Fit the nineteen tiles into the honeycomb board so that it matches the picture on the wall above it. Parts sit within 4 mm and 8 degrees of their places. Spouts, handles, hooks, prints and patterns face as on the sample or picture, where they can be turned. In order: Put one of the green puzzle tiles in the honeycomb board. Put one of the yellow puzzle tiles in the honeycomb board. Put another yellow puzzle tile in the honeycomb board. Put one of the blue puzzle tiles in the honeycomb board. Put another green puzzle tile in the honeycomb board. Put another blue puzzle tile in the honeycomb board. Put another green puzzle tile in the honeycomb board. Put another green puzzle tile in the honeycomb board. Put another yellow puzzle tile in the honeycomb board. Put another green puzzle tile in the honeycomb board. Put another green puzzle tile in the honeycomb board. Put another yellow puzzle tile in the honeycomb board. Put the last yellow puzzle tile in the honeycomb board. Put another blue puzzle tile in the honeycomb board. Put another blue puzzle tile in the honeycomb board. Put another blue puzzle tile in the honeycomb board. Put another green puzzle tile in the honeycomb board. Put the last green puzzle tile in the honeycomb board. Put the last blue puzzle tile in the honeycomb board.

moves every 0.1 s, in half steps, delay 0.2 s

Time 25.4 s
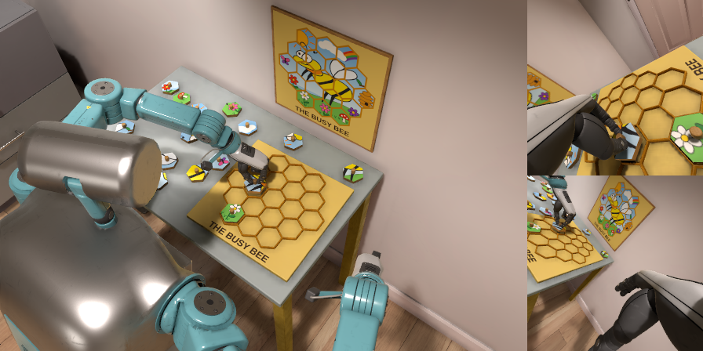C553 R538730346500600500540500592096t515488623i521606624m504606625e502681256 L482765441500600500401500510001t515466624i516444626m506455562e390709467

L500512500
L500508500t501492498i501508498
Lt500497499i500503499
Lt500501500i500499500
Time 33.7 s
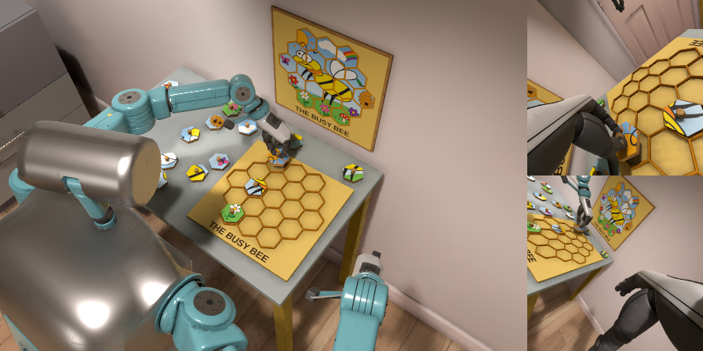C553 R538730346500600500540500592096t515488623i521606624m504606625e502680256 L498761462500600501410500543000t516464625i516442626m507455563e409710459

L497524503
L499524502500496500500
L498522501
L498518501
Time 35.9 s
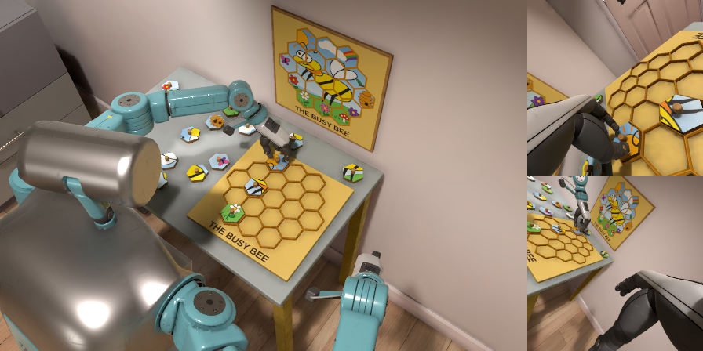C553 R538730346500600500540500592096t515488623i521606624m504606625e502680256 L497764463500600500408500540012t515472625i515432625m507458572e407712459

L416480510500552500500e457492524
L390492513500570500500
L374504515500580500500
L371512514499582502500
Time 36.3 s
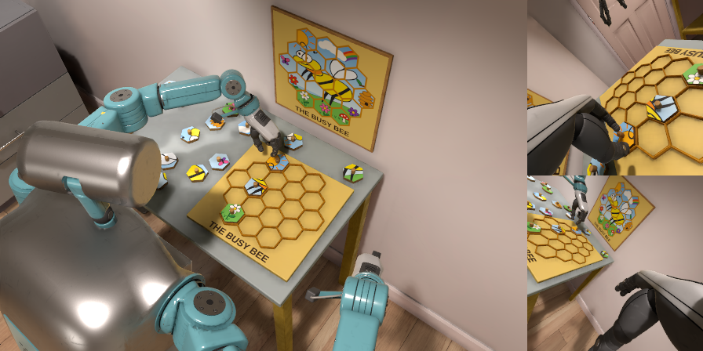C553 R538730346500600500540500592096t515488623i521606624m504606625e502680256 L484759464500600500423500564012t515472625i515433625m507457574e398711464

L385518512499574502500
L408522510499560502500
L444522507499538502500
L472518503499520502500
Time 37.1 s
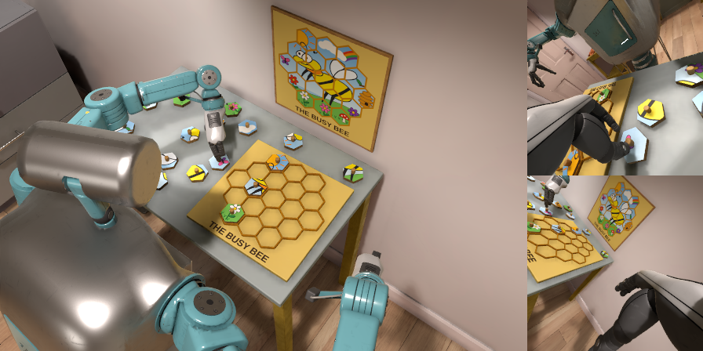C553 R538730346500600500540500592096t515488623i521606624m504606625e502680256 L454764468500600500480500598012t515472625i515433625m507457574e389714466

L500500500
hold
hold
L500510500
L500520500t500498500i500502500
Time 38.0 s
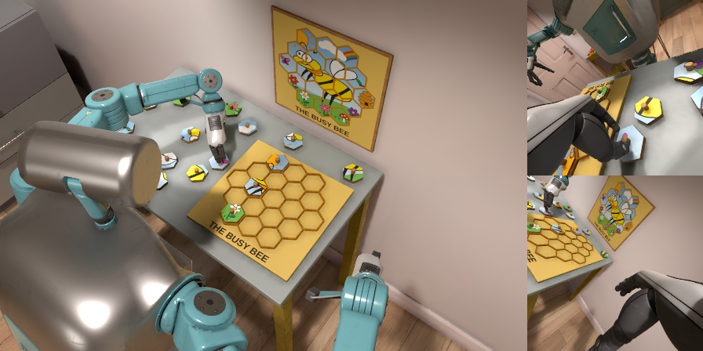C553 R538730346500600500540500592096t515488623i521606624m504606625e502681256 L454769468499600500480500598008t516469624i515436625m507457573e389716466

L500508500500500500500t499502501i499499501m500500501
Lt500497500i500503500m500500501
Li500504500
Lt500496500i500505500
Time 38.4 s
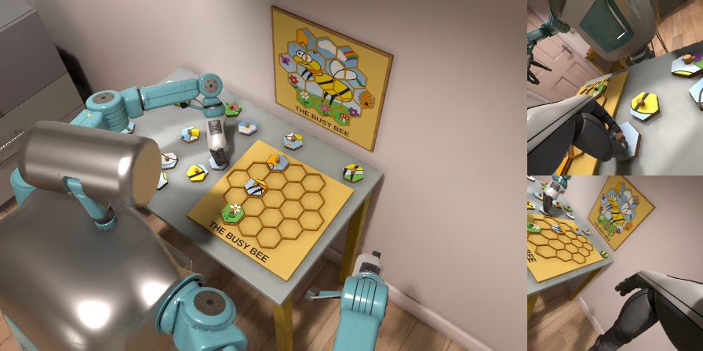C553 R538730346500600500540500592096t515488623i521606624m504606625e502681256 L454771468500600500480500598007t515468624i515436625m506457574e389717466

Lt500501500
Li501505500
Li501505500
Li501505500
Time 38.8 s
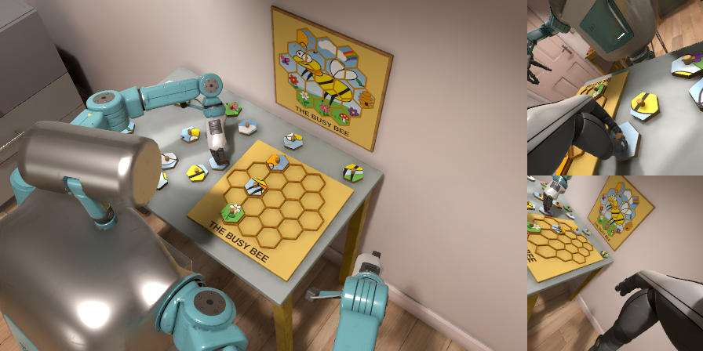C553 R538730346500600500540500592096t515488623i521606624m504606625e502681256 L454771468500600500480500598004t515468624i516441626m506457574e389717466

Lt500499500i500502500
Lt500494499i500504498m500500499
Lt501490498i501507497m500500497
L500500500t501488497i502509496
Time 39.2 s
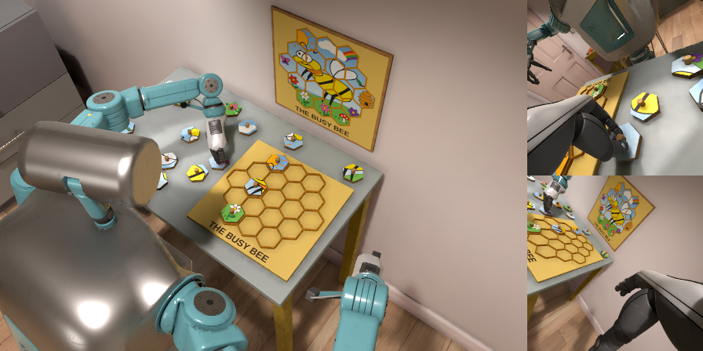C553 R538730346500600500540500592096t515488623i521606624m504606625e502681256 L454771468500600500480500598003t515468624i516444626m506457574e389717466

L500490500t501490497m500500497
L500478500t501490497i502510497m500500497
L500462500500498500500m500500497
L501452498500492500500m500500497
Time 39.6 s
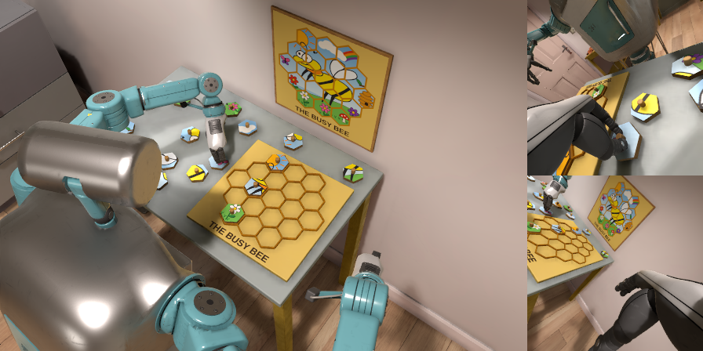C553 R538730346500600500540500592096t515488623i521606624m504606625e502681256 L454769468500600500480500598001t515466624i517444625m506456571e389716466

L507450494500474500500
L511456489500454500500i501511496m500500497
L518472481500434500500e443488511
L520486476500418500500m500500497e434490509
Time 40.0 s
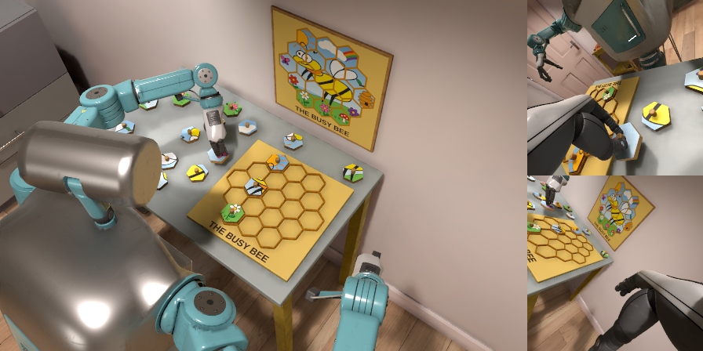C553 R538730346500600500540500592096t515488623i521606624m504606625e502681256 L455759466500600500457499590001t515466624i517444626m506456567e383713468

L522494475500410500500e433492505
L524498475499408498500m500499498e443490503
L524500475499412498500
L522502475499414498500
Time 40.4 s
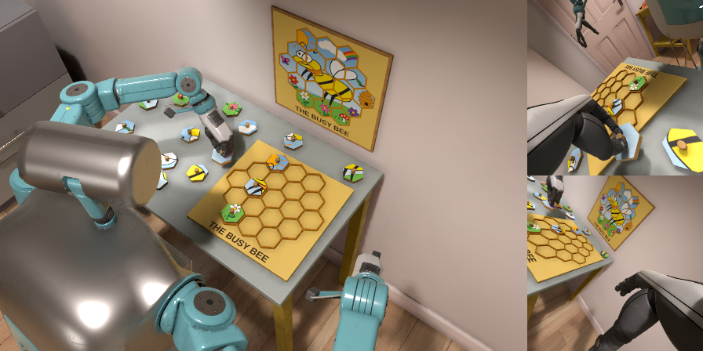C553 R538730346500600500540500592096t515488623i521606624m504606625e502681256 L460758461499600501411499546001t515466624i517444626m506456564e371710469

L520502474500416500500e494498500
L520500474498416499500e512514499
L522502475499414498500e532520498
L525504477499410498500
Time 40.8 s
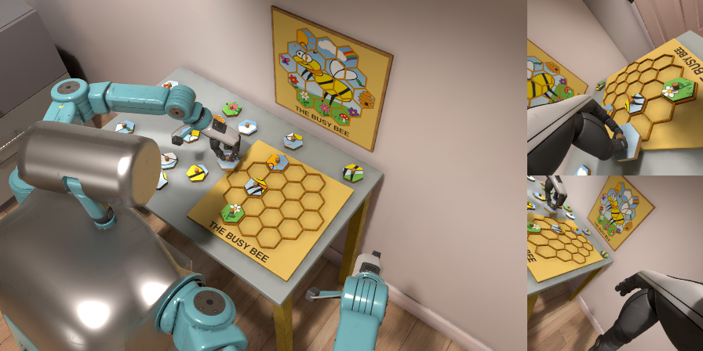C553 R538730346500600500540500592096t515488623i521606624m504606625e502680256 L464758456499600500400499495002t515466624i517444626m506455564e369710469

L523504479501416498500
L520508482501428498500
L513510488500448500500
L507508494500472500500
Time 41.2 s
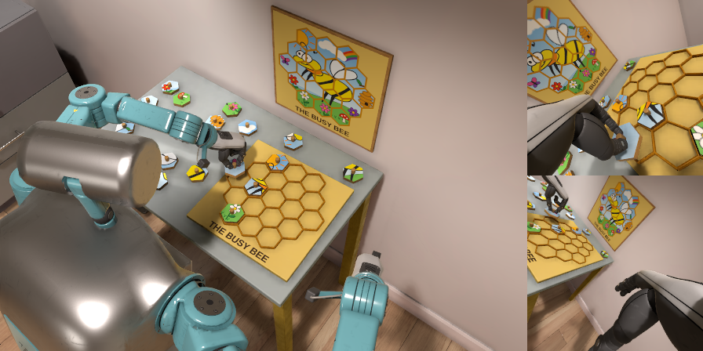C553 R538730346500600500540500592096t515488623i521606624m504606625e502680256 L469759451500600500422500437002t515466624i517444626m506455564e381714467

L501506498500488500500
hold
L500502500
hold
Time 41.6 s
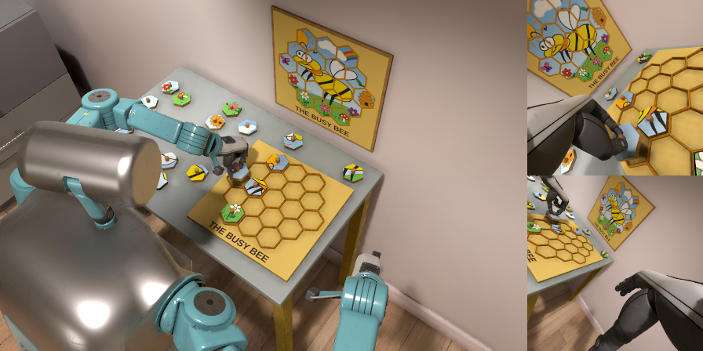C553 R538730346500600500540500592096t515488623i521606624m504606625e502680256 L470760451500600500428500430002t515466624i517444626m506455564e386716466

hold
L500510500500496500500
L501520502500490500500
L501524502
L500522500500496500500e504506499
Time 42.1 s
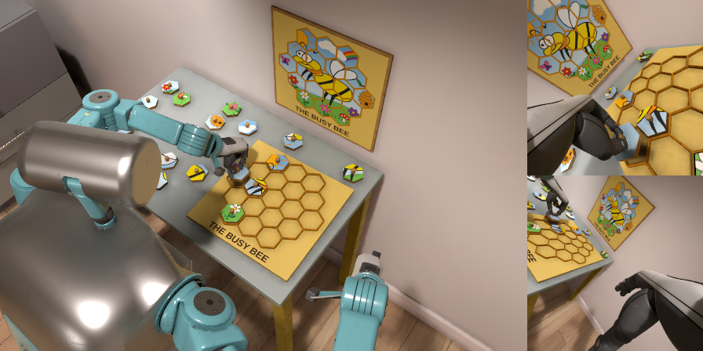C553 R538730346500600500540500592096t515488623i521606624m504606625e502680256 L469763451500600500431500428002t515466624i517444626m506455564e386717466

L499520498e502504499
L500516500
L500512500
L500508500t502492498i501508497m500500499
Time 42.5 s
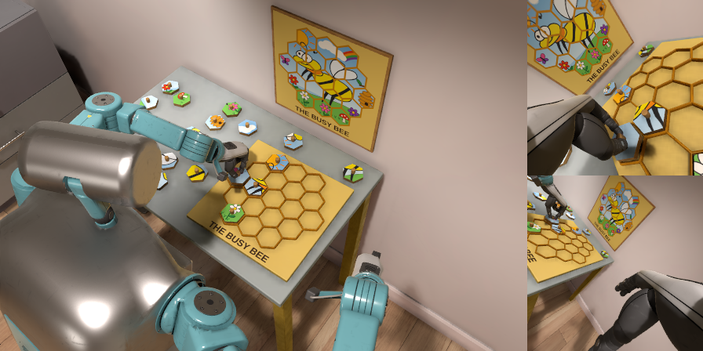C553 R538730346500600500540500592096t515488623i521606624m504606625e502681256 L470767451500600500432500427002t515466624i517444626m506455564e386719466

Lt500497499i500503499
Lt500501500i500499500m500500501
Lt500501500i500499500m500500501
Lt500502500i500498500
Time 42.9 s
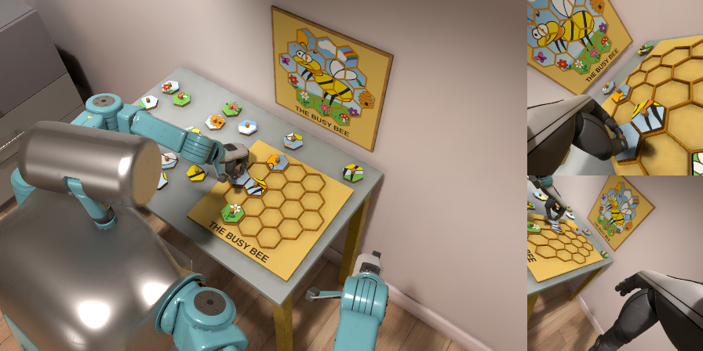C553 R538730346500600500540500592096t515488623i521606624m504606625e502681256 L470768451500600500432500427003t515468624i516444626m506455563e386719466

Lt500502500i500498500
Lt500504500i499494500m500501501
Lt500503500i499494500m500502504
Lt500501500m500500503
Lt500499500m500502504
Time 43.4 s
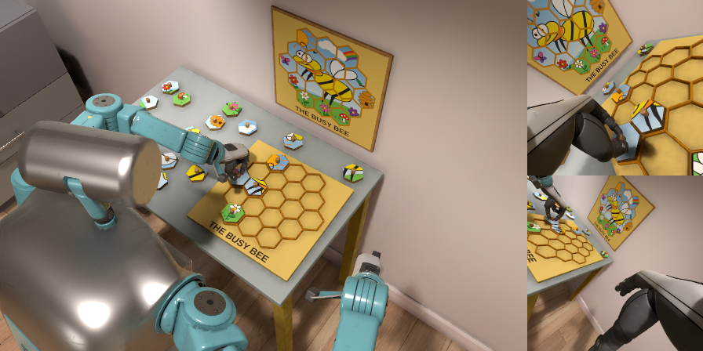C553 R538730346500600500540500592096t515488623i521606624m504606625e502681256 L470768451500600500432500427009t515471624i516438626m506456566e386719466

Lt500501500i499497500m500500506
L500494500
L500486500i500498500
L499476502m500499502
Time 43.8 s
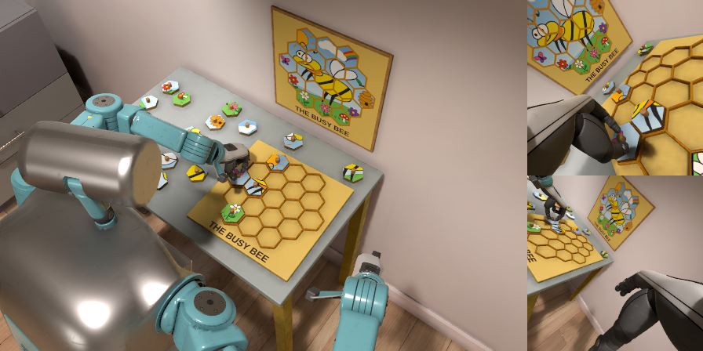C553 R538730346500600500540500592096t515488623i521606624m504606625e502681256 L470767451500600500432500427011t515472624i515434626m506457572e386719466

L495468505
L484466517500504500500
L468470535500508500500
L442482561500512500500
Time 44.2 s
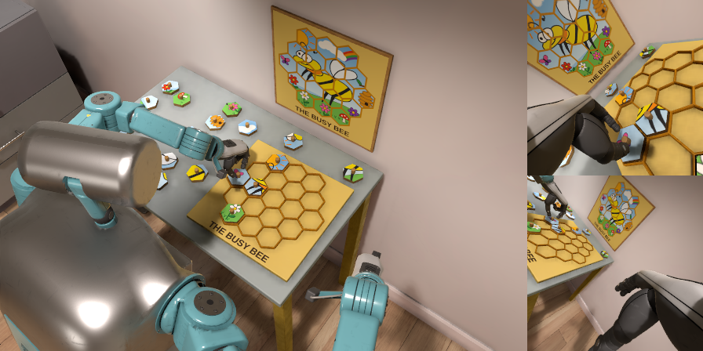C553 R538730346500600500540500592096t515488623i521606624m504606625e502681256 L469762452500600500432500427013t515472624i515434626m506456574e385716467

L422492581500516500500e384478508
L413498594500520500500e371474499
L410498597500522500500e377474489
L408500599500522500500e387478481
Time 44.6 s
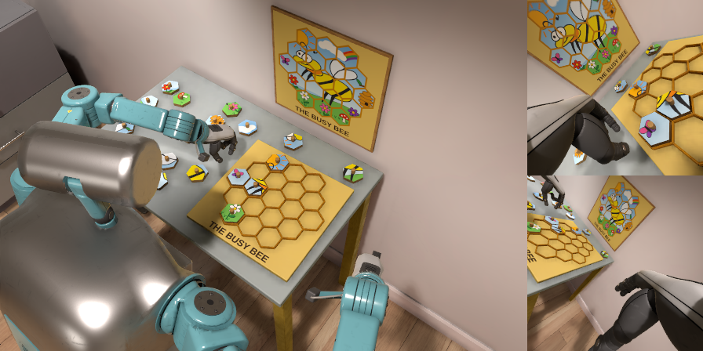C553 R538730346500600501540500592096t515488623i521606624m504606625e502680256 L453759468500600500423500436013t515472624i515434626m506456574e363712468

L408500599500520500500
L408500597500520500500
L408500597500522500500
L408500599501522502500
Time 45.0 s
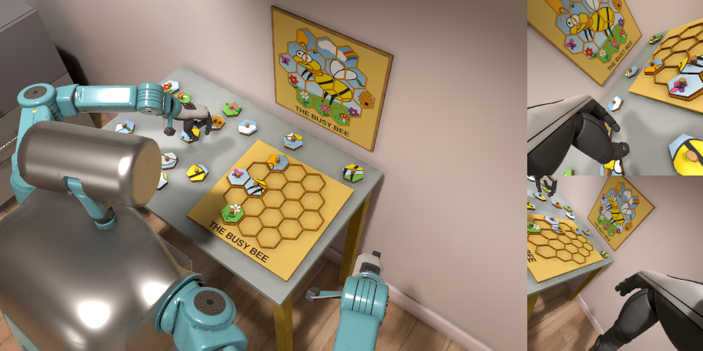C553 R538730346500600500540500592096t515488623i521606624m504606625e502681256 L437759486500600500416500446013t515472624i515434626m506456574e341708463

L408500599501522502500
L408500597500522500500
L408500597500522500500
L410508597501522502500
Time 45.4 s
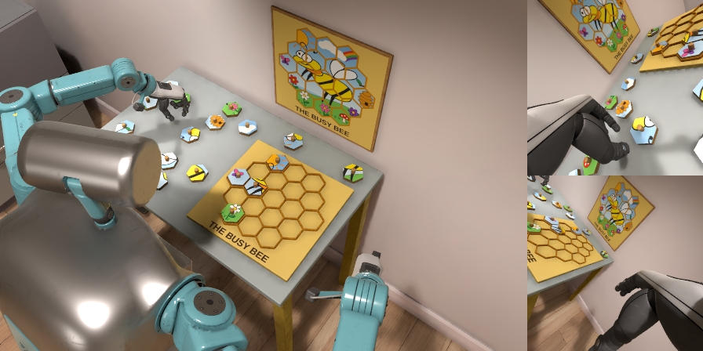C553 R538730346500600500540500592096t515488623i521606624m504606625e502681256 L415758510500600500408500462013t515472624i515434626m506456574e334706460

L413514594502522501500e536506517
L423520583502520501500
L438520568502516501500
L461522541
